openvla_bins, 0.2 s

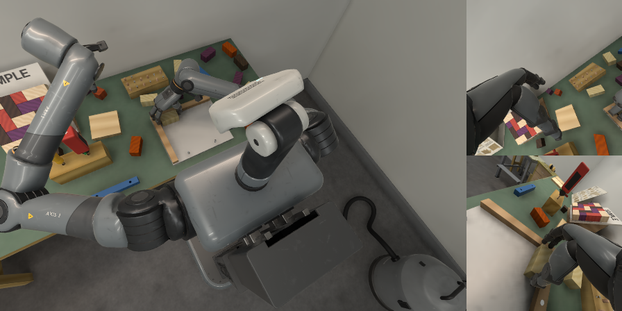R -266 -161 979, -15 41 90, -86 39 -32, 77, tips 17 0 124, 28 93 125, 6 93 125, -13 41 61. L -420 -238 685, -10 40 91, 49 82 -30, 96, tips 17 13 122, 29 -106 123, 6 -107 125, -13 -41 67. Base. Camera 905, 10 -40 -91

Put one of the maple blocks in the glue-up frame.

122 129 126 128 128 128 204 128 128 128 128 128 128 128 128 128 128 128 128 128 128 128 128 128 128 255 128 128 128 128 128 128 128 128 128 128 128 128 128 128 128
